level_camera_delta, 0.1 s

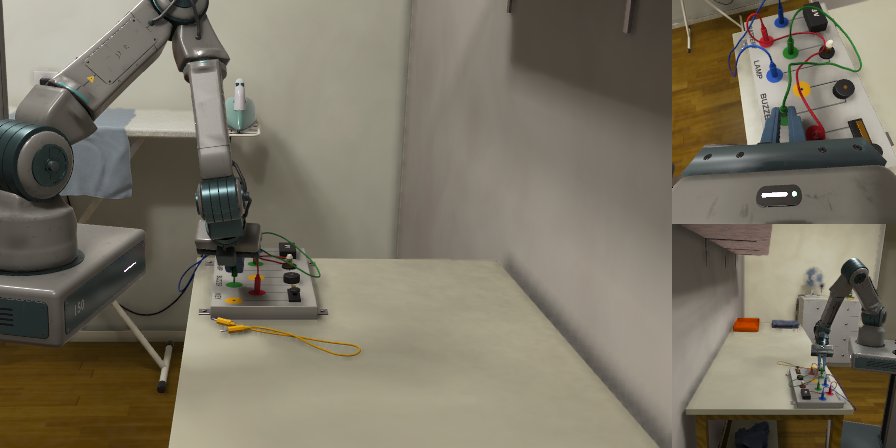R -167 536 1605, 4 73 68, 100 1 -6, 10. Camera 605, 1 27 96, 100 -4 0

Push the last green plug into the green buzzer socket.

R501505500500500500490
